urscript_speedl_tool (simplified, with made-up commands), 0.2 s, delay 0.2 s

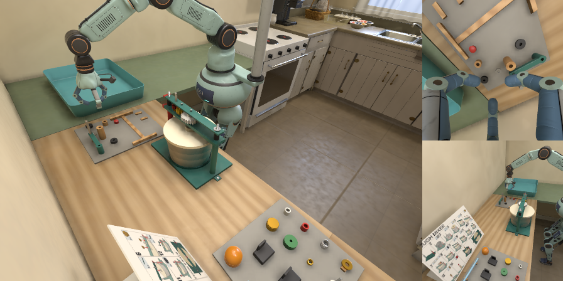R -458 511 800, -1 100 -2, -35 -2 -94, 47, tips 0 -31 132, 27 15 132, -27 16 132. Base. Camera 661, 5 64 76, 100 -7 0

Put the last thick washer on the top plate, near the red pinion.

speedl(in_tool([-0.047, 0.040, 0.049, 0.03, 0.02, -1.40]), a=5)
rq_move(171)
set_thumb([0.000, 0.000, 0.000])
set_index([0.000, 0.000, 0.000])
set_middle([0.000, 0.000, 0.000])
set_base([0.000, 0.000, 0.00])
